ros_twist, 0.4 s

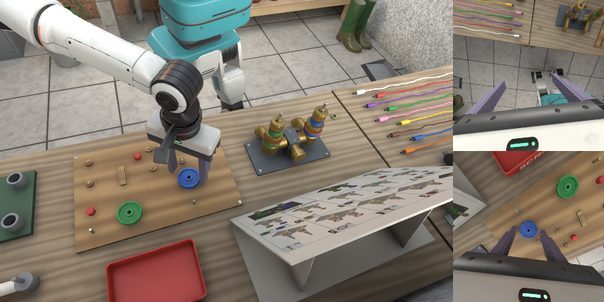R 493 -336 894, 0 0 -100, -83 -55 0, 66. L 341 228 1179, 0 0 -100, 0 -100 0, 128. Base. Camera 771 -459 1429, -43 36 -83, 57 82 6

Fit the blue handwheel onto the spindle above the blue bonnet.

right_twist: {linear: {x: 0.000, y: 0.000, z: -0.018}, angular: {x: 0.00, y: 0.00, z: 0.01}}
right_gripper: {position: 0.066}
left_twist: {linear: {x: 0.000, y: 0.000, z: 0.000}, angular: {x: 0.00, y: 0.00, z: 0.00}}
left_gripper: {position: 0.128}
cmd_vel: {linear: {x: 0.000, y: 0.000}, angular: {z: 0.000}}
